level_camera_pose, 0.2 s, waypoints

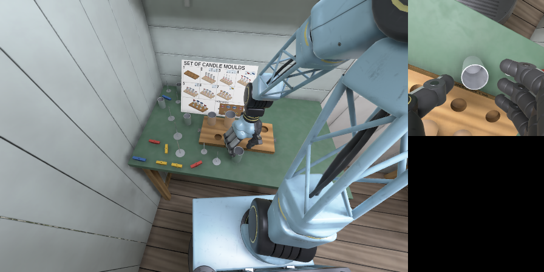R 168 651 402, -6 99 -11, -97 -8 -22, 65, tips 0 -45 176, 30 43 178, 0 43 178, -30 43 178. Base. Camera 746, 0 82 58, 100 0 0
R542663351494599489403492478065t500500500i500500500m500500500r500500500 B500500500

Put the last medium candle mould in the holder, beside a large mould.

R542665351494599489403492478061t500504500i500497500m500498500r500498500
